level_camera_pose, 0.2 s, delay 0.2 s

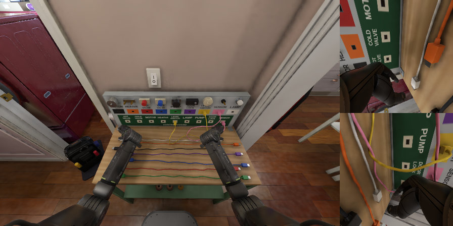R 322 606 402, 77 64 -1, 1 0 100, 15, tips 13 20 104, 13 59 105, 6 37 62, -8 34 55, -18 33 50. L -310 606 407, -77 64 1, -1 0 -100, 16, tips 13 -19 104, 13 -59 105, 5 -36 62, -8 -33 56, -18 -33 50. Base. Head 0 45. Camera 1462, 0 71 71, 100 0 0
R580652351577564499501500600015t500500500i500500500m500500500r500500500l500500500 L423651352423564501499500400016t500500500i500500500m500500500r500500500l500500500 B500500500 E500500

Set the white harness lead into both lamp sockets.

R580658351m500500501 L423659352423564500500500400016 E501501
